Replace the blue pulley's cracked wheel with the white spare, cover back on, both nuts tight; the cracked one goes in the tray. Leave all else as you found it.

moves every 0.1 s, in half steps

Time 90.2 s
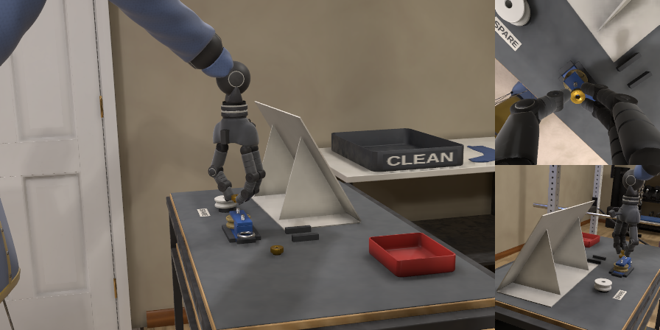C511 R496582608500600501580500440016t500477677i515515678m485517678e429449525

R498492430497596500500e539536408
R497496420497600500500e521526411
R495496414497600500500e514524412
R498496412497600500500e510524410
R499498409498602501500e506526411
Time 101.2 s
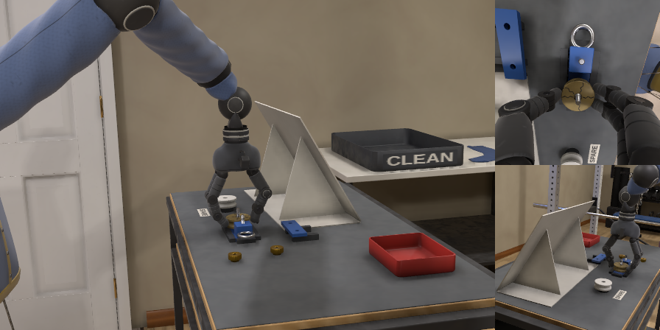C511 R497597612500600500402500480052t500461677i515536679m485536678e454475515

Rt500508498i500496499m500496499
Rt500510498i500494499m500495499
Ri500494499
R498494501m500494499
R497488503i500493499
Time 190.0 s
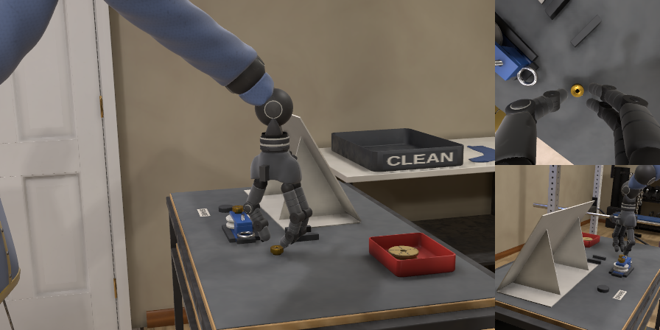C511 R517595570500600501583500444034t500471677i515528678m485528678e438458503

R498508504e518522488
R498506501e518522488
R497508503e520524487
R498508501e520524487
R498508501e520524487
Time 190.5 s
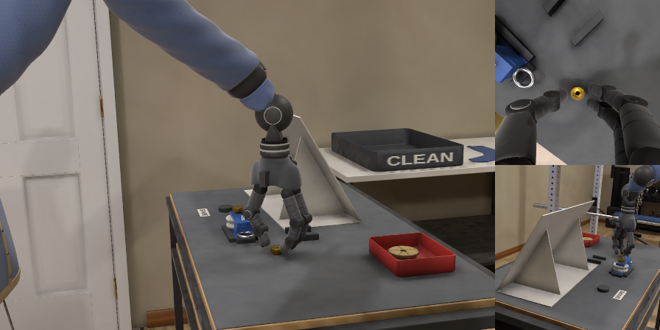C511 R517598570500600501583500444034t500471677i515528678m485528678e442463499

R498506504e518524488
R497508503e518524488
R498508501e518524488
R498506501e515522490
R498506501e512516496
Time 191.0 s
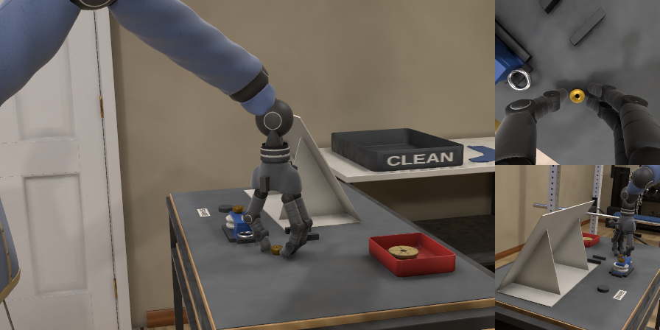C511 R517601570500600501583500444034t500471677i515528678m485527678e445468496

R498498501e504504502
R497498503
hold
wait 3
Rt500502500i500498500m500498500
Rt500505500i500496500m500495500
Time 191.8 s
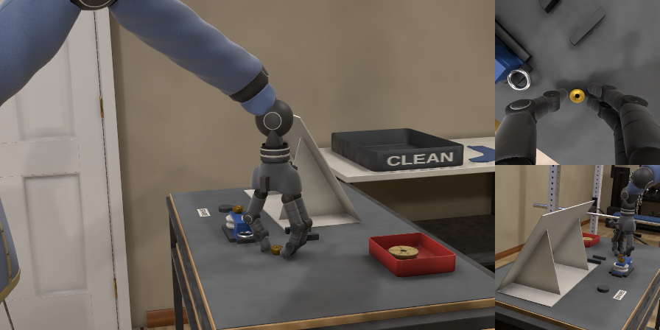C511 R517600570500600500583500444034t500471677i515528678m485528678e445468496

hold
Rt500505500i500496500m500495500
Rt500501500i500496500m500495500
Rt500499500i500496500m500495500
Rt500499500i500496500m500495500
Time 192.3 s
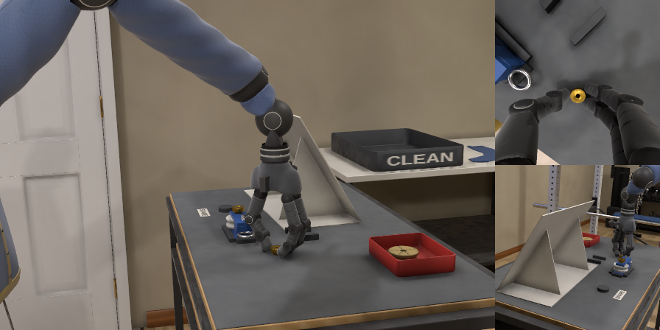C511 R517600570500600501583500444022t500475677i515521678m485520678e445468496

Ri500496500m500495500
Ri500496500m500495500
Ri500496500m500495500
Ri500496501m500494500
Ri500495500m500494499
Rt500503499i500499499m500497499
Rt500506498i500498498m500496498
Rt500509497i500497498m500495498
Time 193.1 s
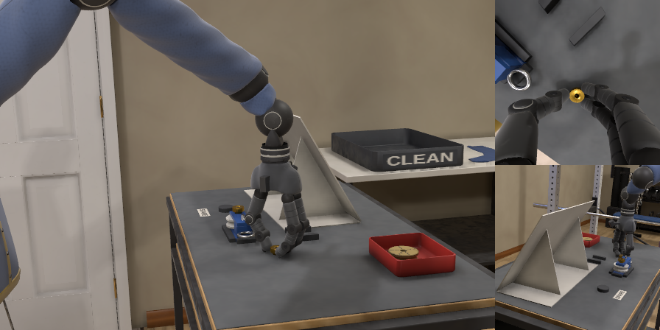C511 R517600570500600500583500444018t500475676i515516678m485517678e445467496

Rt500509497i500495498
Rm500493498
R497496503t500507498i500494498
R497494503
R498484501
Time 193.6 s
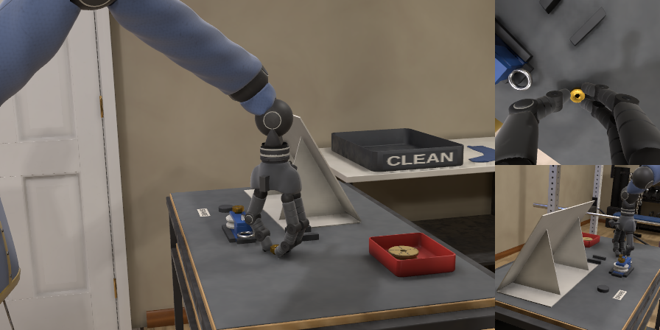C511 R517600570500600500583500444017t500476676i515516678m485516678e445467496

R498472501500498500500t500505499i500496499m500496498
R498456504500496500500
R497440505500492500500
R490436513500490500500
R482442522500490500500
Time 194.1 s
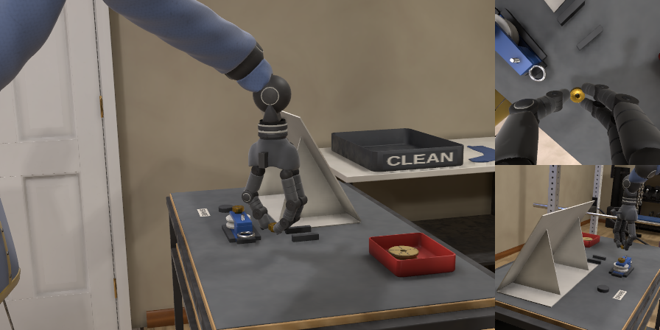C511 R516587572500600501586500449017t500476677i515516678m485516678e440461497

R470458537498490501500
R458476549497490500500
R449488561499488498500
R446494567500488500500
R451498560501490502500
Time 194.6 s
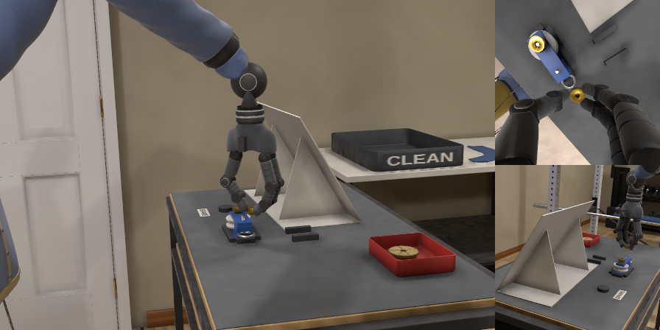C511 R504582586501600500591499458017t500476677i515516678m485516678e436456503

R457498555501492502500
R468498541500494500500
R477498526500496500500
R487496516
hold
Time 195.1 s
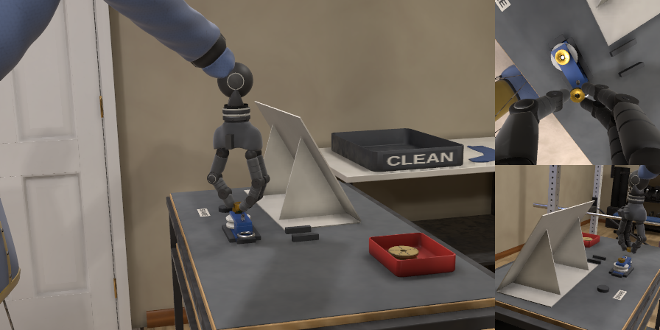C511 R498582594501600500593499462017t500476677i515516678m485516678e436455508

R498498501
hold
hold
R499500506
R501502507
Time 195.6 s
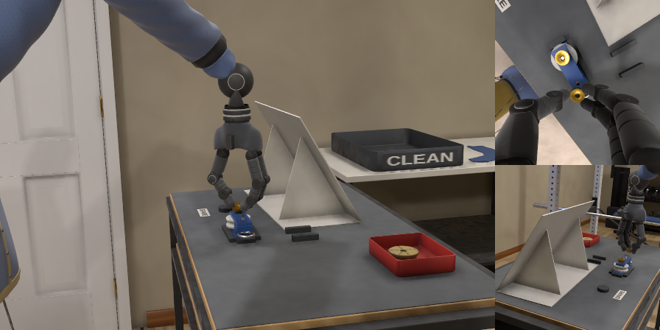C511 R498583594500600500593500462017t500476677i515516678m485516678e436456508

R502504509
R501502507
R499502508
R500504510
R502504509
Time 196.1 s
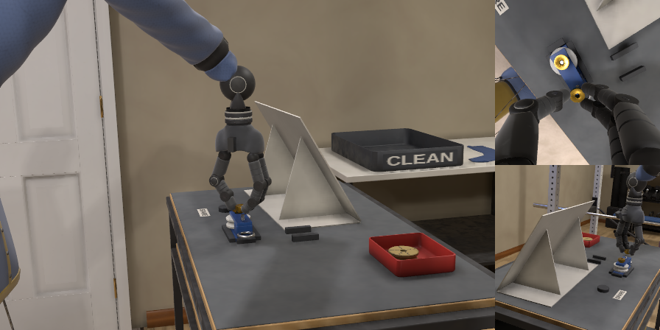C511 R499585596500600500592500462017t500476677i515516678m485516678e438457509

R501504507
R499504506
R498504504
R497504503
R497506503
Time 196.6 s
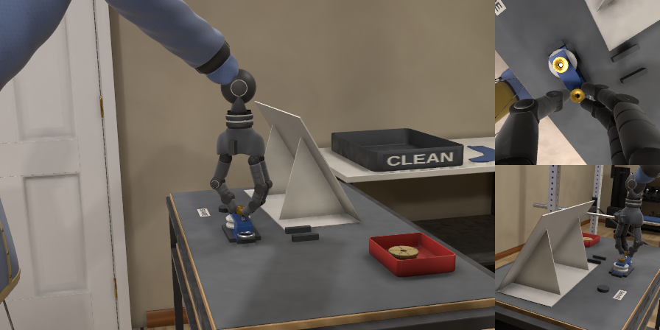C511 R499586597501600500592500462017t500476677i515516678m485516678e439458510

R498506501
R498506501i500495498m500497499
R498504501
R497502503
R497500503
Rt500506498
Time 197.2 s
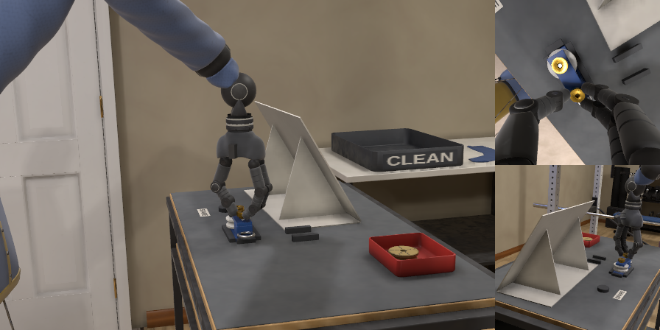C511 R499588597501600500592500462017t500476677i515516678m485516678e440459510

Rm500496499
hold
Ri500494498
R498498501500506500500t500506498
R498498501500518500500e506504501
R498498501500536500500
R497498503500552500500t500507498
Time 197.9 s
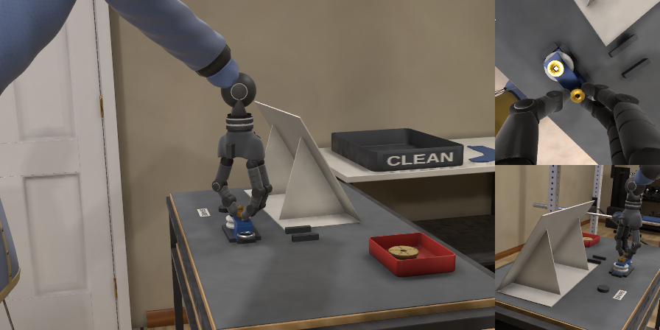C511 R499588597500600501583500445017t500476676i515516678m485516678e440459510

R498498501500572500500m500495499
R497496503500590500500
R497498503500598500500
R497498503500598500500i500494497m500495498e523532487
R497498503500598500500
